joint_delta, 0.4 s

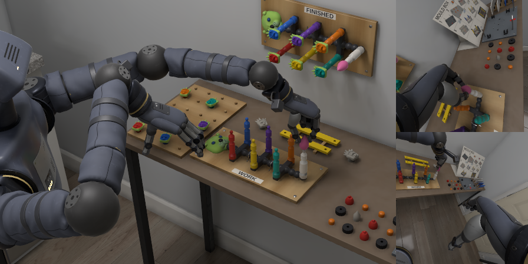R joints 125 36 -81 117 91 -97 81, 433 -88 324, 0 0 -100, 100 0 0, 96, tips 15 -12 123, 21 106 124, 4 106 125, -13 107 122, -28 104 102. L joints 99 14 -98 45 80 -61 36, 772 129 156, 0 0 -100, -100 0 0, 6, tips 15 -32 124, 15 -61 126, 6 -45 63, -10 -42 56, -22 -41 51. Torso joints 586. Base. Camera 485 -1261 1205, 1 81 -58, 100 -5 -7

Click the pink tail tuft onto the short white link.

R500499500500500500500500 L495506502502500507499494t504478492i504520492m500500500r500499500l500500500 B500500500
